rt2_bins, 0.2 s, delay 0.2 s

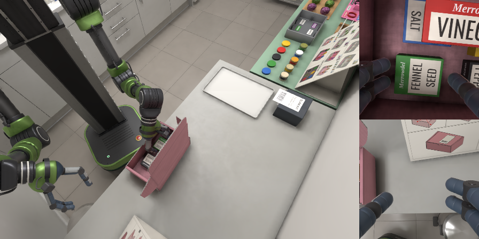R 664 -101 214, 49 22 -84, 38 -92 -2, 61, tips 0 -39 145, 12 39 146, -12 38 146. L 585 210 39, 19 9 -98, 41 -91 0, 67, tips 0 43 146, 12 -41 147, -12 -41 146. Base. Camera 961 151 844, -46 21 -87, 55 83 -9

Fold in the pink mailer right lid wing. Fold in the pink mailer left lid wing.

0 128 128 128 128 128 128 130 128 128 128 128 128 128 128 128 128 128 128 151 128 128 128 120 128 128 128 128 128 128 128 128 128 128 128 128
